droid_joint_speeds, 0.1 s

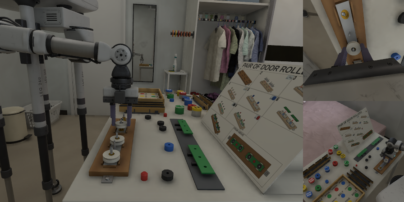R joints 99 95 -94 121 -88 84 -83, 565 -259 48, 0 -1 -100, 96 27 0, 40. Torso joints 557. Base. Camera 792 -794 274, -22 94 -25, 97 23 4

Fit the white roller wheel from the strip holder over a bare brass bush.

[0.00, -0.03, -0.05, 0.00, -0.05, -0.03, 0.01, 0.72, 0.000, 0.000, 0.000, 0.00]
